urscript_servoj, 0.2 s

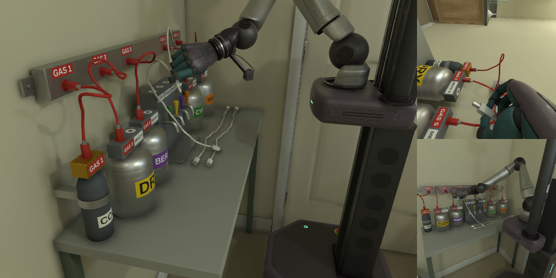R joints 19 44 68 115 23 -30 -118, 534 338 309, 82 8 -56, 3 98 18, 3, tips 19 36 106, 18 62 107, 6 46 62, -10 43 55, -22 42 50. Torso joints 698. Base. Camera 250 1084 508, 22 -88 -41, -97 -24 0
servoj([0.3293, 0.7611, 1.1899, 2.0071, 0.3936, -0.5179, -2.0516])
rq_move(248)
set_thumb([0.019, 0.036, 0.106])
set_index([0.018, 0.062, 0.107])
set_middle([0.006, 0.046, 0.062])
set_ring([-0.010, 0.043, 0.055])
set_little([-0.022, 0.042, 0.050])
set_torso([0.698])
set_base([0.000, 0.000, 0.0000])

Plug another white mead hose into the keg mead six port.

servoj([0.4088, 0.9196, 1.1683, 1.9092, 0.0957, -0.3671, -2.1890])
rq_move(255)
set_thumb([0.020, 0.045, 0.101])
set_index([0.019, 0.053, 0.103])
set_middle([0.007, 0.045, 0.063])
set_ring([-0.010, 0.043, 0.056])
set_little([-0.021, 0.042, 0.051])
set_base([0.000, 0.000, -0.0003])
